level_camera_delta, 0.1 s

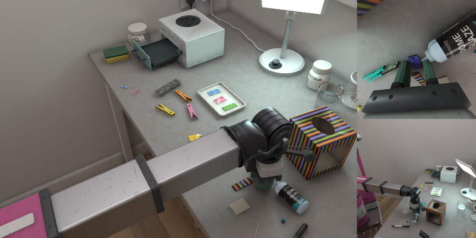R 174 678 479, 0 100 -1, 14 -1 -99, 30. Camera 690, -4 69 72, 100 6 0

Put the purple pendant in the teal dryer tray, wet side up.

R500500500
